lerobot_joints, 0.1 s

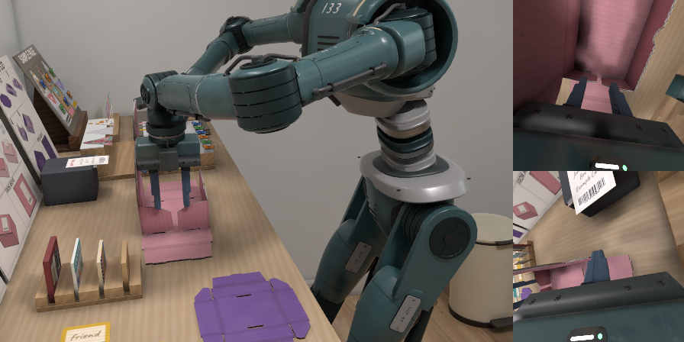R joints 79 59 -103 116 -133 37 -95, 495 -167 55, 55 38 -74, 0 -89 -46, 0. L joints 82 36 -92 104 -97 79 -23, 441 104 66, 2 -11 -99, -100 1 -2, 41. Torso joints 414. Base. Camera 441 1186 451, -14 -94 -30, -99 16 -5
{"right_j1.pos": 79.2, "right_j2.pos": 58.9, "right_j3.pos": -102.7, "right_j4.pos": 116.1, "right_j5.pos": -133.2, "right_j6.pos": 37.2, "right_j7.pos": -94.8, "right_grip.pos": 0, "left_j1.pos": 81.7, "left_j2.pos": 36.4, "left_j3.pos": -91.7, "left_j4.pos": 104.2, "left_j5.pos": -96.7, "left_j6.pos": 79.0, "left_j7.pos": -22.5, "left_grip.pos": 37, "t1.pos": 413.9, "forward.pos": 0.0, "left.pos": 0.0, "turn_left.pos": 0.0}

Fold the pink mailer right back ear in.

{"right_j1.pos": 78.7, "right_j2.pos": 55.0, "right_j3.pos": -102.4, "right_j4.pos": 111.1, "right_j5.pos": -131.6, "right_j6.pos": 35.8, "right_j7.pos": -95.8, "right_grip.pos": 0, "left_j1.pos": 81.0, "left_j2.pos": 36.3, "left_j3.pos": -92.3, "left_j4.pos": 103.5, "left_j5.pos": -96.7, "left_j6.pos": 78.8, "left_j7.pos": -22.9, "left_grip.pos": 38, "t1.pos": 413.2, "forward.pos": -0.1, "left.pos": -0.1, "turn_left.pos": 0.0}
